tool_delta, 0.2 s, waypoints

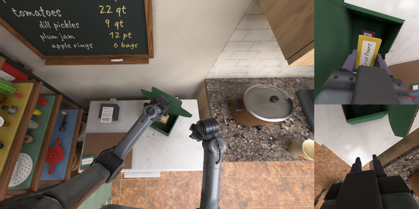R 210 773 122, -4 100 2, 48 0 88, 36. L 20 846 250, -1 100 0, -45 0 -89, 57. Base. Camera 1828, 0 93 36, 100 0 0

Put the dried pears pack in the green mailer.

R500500500500500500500 L502495501500501504492 B500500500
